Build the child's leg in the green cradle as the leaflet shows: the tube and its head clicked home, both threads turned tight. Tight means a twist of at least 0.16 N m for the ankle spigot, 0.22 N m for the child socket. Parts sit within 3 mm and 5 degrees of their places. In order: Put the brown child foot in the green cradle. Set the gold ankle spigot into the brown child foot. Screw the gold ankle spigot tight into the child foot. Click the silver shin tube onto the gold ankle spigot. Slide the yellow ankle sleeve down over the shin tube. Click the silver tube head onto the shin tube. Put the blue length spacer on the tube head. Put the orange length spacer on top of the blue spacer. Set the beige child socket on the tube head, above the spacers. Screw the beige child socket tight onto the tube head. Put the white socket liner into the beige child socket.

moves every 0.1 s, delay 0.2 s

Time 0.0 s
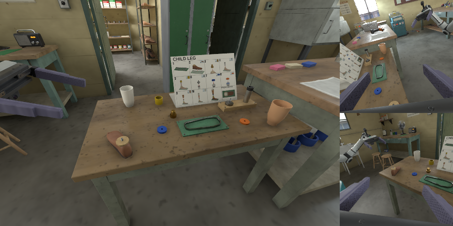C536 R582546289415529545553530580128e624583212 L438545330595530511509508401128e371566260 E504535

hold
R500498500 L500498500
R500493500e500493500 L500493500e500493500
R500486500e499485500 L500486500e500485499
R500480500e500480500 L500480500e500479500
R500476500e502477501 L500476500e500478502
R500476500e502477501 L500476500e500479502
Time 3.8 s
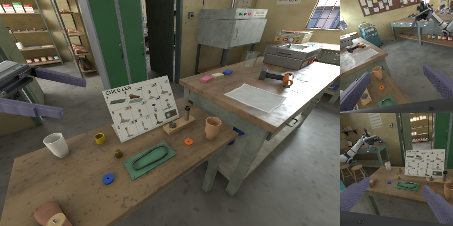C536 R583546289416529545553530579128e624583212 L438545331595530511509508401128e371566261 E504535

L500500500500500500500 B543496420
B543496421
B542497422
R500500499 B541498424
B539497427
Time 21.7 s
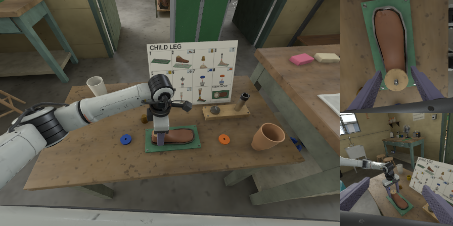C553 R580539295414529542550530581128e624577219 L488633321494600501509501400070e422573295 E502553

L496474510505485497500e488477507
L492480515507476495500e486491500
L487484520508469494500
L485488523507465494500
L485493523506464493500
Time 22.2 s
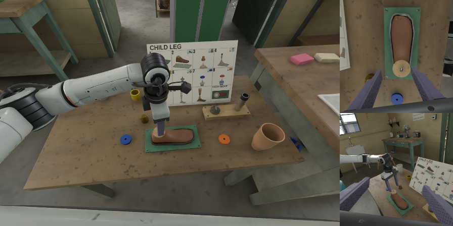C553 R580539295414529542550530581128e624577219 L486619327498600508536508407070e416563298 E502553

L485499522506463492480
L485505520505463491500
L484510518504464491500
L484514517504464491500
L485517516503466491500
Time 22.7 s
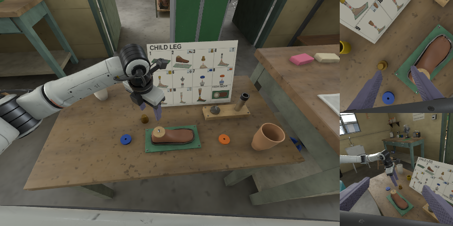C553 R580539295414529542550530581128e624577219 L476618340504598520592505461070e408568293 E502553

L486519515502469491500
L488517513500474493500
L489514510499482495500
L493509506500490497500
hold
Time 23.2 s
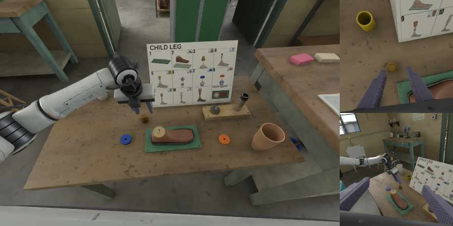C553 R580539295414529542550530581128e624577219 L469627347505597524599492511050e405574288 E502553

L500500500
hold
hold
L500507500494499501500
L499514500488498503500
L499520501485498504500
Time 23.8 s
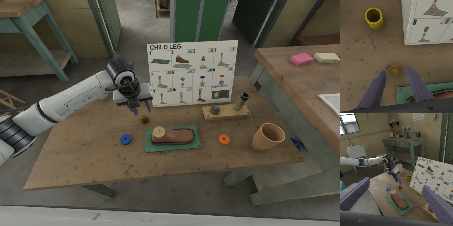C553 R580539295414529542550530581128e624577219 L468629348505597524598490517050e406574288 E502553

L499523500485498504500
L500521499490498502500
L500515500496499501500
L500508500
hold
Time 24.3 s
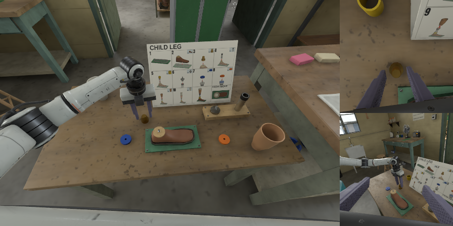C553 R580539295414529542550530581128e624577219 L468640348500600500598501522050e417574293 E502553

L500500500
L499500500500500500460
L499500500500500500460
L500500500500500500460
hold
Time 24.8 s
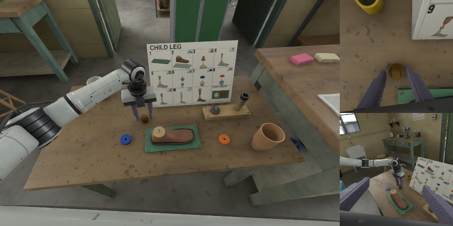C553 R580539295414529542550530581128e624577219 L468641348499600500598501521050e417574293 E502553

L500500500500500500460
L500500500500500500476
hold
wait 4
L501490500503498499500
L503479499506495498500
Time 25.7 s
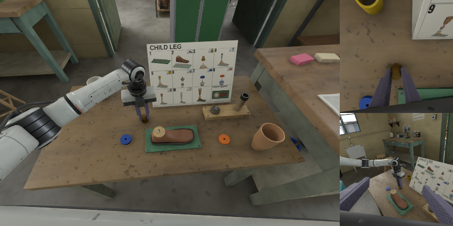C553 R580539295414529542550530581128e624577219 L468641348499600500598501521023e417574293 E502553

L509470495510487495500
L517464489513477493500e485509488
L522462481509469492500
L525464476502464491500e507501502
L527467473497463491500e508488511
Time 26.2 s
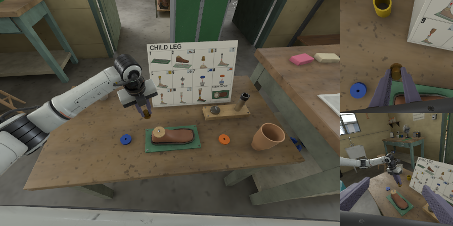C553 R580539295414529542550530581128e624577219 L474624343506598519584485551023e411577289 E502553

L528471470495463492500e508478517
L526482466490467497500e515475519
L523494464485473501500e522477518
L517502472486482503500e520483514
L510506481490490504500e514489509
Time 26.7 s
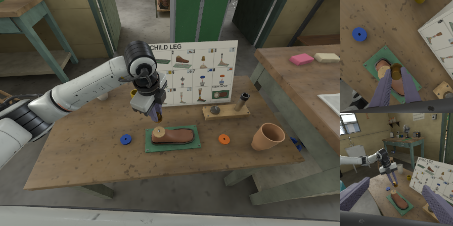C553 R580539295414529542550530581128e624577219 L489612324503600507532493594023e418567297 E502553

L504505490495495502500e507494504
hold
L500500500
hold
L499500501
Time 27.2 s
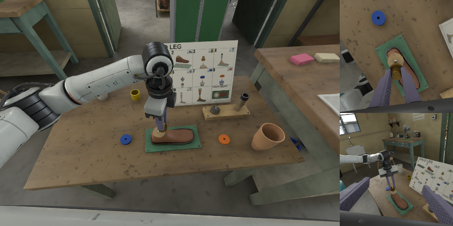C553 R580539295414529542550530581128e624577219 L491614320500600500526500597023e421564299 E502553

L494504502e493495500
L490508503499500500500e487492500
L491509502e489495499
L495508501
L498507500
L499508500
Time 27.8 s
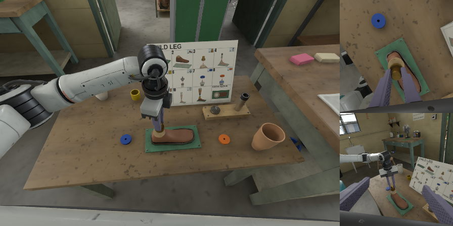C553 R580539295414529542550530581128e624577219 L488617321500600500526500597023e417562299 E502553

L500507501
L500506501
hold
L500501500
hold
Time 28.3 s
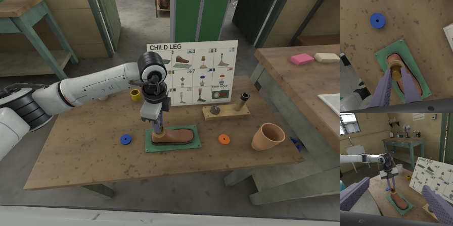C553 R580539295414529542550530581128e624577219 L487621322500600499526501597023e417564298 E502553

hold
L500501500500523500500
L500501500500546500500
L500501500500553500500
L500501500500553500500
L500501500500554500500
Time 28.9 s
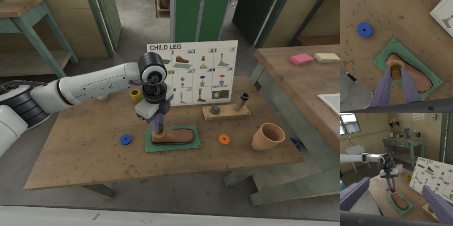C553 R580539295414529542550530581128e624577219 L487621322500600500579501561023e416561299 E502553

L500501500500554500500
L500501500500554500500
L500501500500554500500
L500501500500554500500
L500501500500553500500
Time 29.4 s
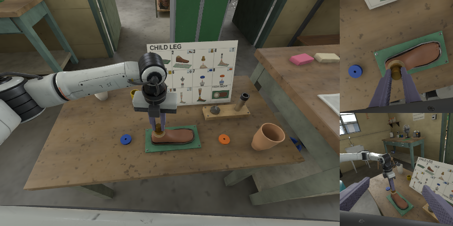C553 R580539295414529542550530581128e624577219 L487621321500600500596500473023e416556300 E502553

L500501500500553500500
L500501500500554500500
L500501500500554500500
L500501500500554500500
L500501500500554500500
